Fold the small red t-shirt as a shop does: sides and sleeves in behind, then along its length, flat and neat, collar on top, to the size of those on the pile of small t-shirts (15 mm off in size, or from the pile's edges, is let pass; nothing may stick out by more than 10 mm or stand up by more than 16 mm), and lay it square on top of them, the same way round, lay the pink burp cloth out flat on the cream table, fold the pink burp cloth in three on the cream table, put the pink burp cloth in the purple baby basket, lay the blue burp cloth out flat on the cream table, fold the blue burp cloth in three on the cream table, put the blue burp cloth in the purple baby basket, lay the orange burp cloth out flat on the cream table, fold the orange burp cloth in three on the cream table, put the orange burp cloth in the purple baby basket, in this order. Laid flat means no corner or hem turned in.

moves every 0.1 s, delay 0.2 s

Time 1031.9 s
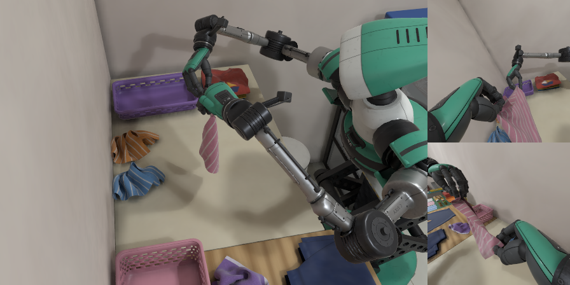C544 R496686495536575445423492437000t516546622i522558625m505554624r488551622l472553609e557695581 L504664450488586550551549429000t515450620i522445625m504445624r488449622l472447609e579679367

R498493504509505508500 L499508500499497499500
R498493503508505508500 L499508500499497498500
R499492502508504508500 L499507499
R499493503508504507500 L499507499500498499500
R499494502507504506500 L498506500500497499500
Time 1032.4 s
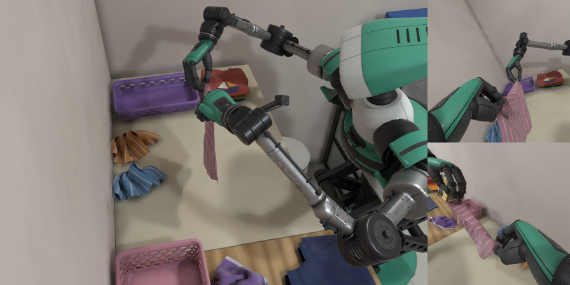C544 R494683498519587455419488442000t516546622i521558625m504553624r488551622l472553609e557691582 L503669449488586549557546432000t515450620i522445625m504445624r488449622l472447609e580680366

R499495502507505506500 L498506500500497498500
R499495502507505505500 L499506501
R499495501507504505500 L499506501500498499500
R499495501506504504500 L499505501500498499500
R499495501506504504500 L499504501499498499500
